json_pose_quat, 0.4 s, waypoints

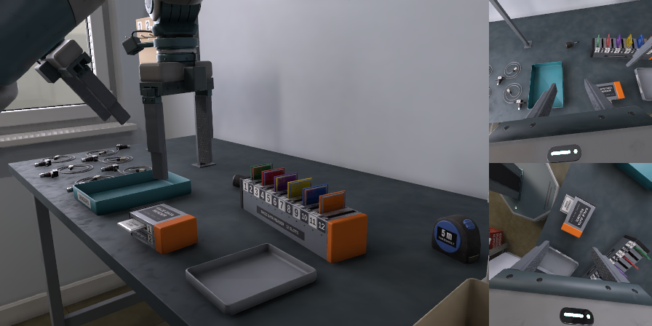R 479 -168 158, 0 -1 -100, 98 19 0, 107. L 490 60 223, 61 -8 -79, -12 -99 0, 71. Camera 30 -720 329, 71 66 -24, 67 -74 -3
{"right": {"position": [0.479, -0.168, 0.158], "rotation": [0.002, 0.638, 0.770, -0.003], "gripper": 0.107}, "left": {"position": [0.490, 0.060, 0.223], "rotation": [0.020, 0.943, -0.056, 0.326], "gripper": 0.071}}

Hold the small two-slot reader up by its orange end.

{"right": {"position": [0.474, -0.142, 0.086], "rotation": [0.002, 0.746, 0.666, 0.000], "gripper": 0.104}}
